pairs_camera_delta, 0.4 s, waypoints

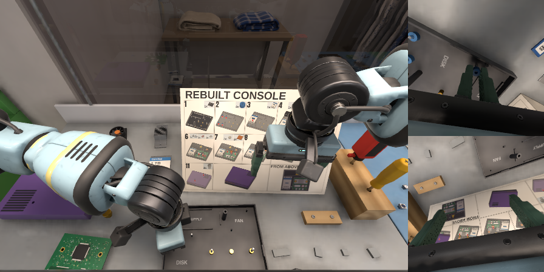R 172 79 405, 1 68 74, -100 -6 6, 110. L -74 234 445, 0 68 73, -28 -71 65, 12. Base. Head 0 47. Camera 523, 0 -68 -74

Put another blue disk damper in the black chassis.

L: position x=+0 y=+5 z=+5 grip=-12 | base forward=+0 left=+0 turn_left=+0.0
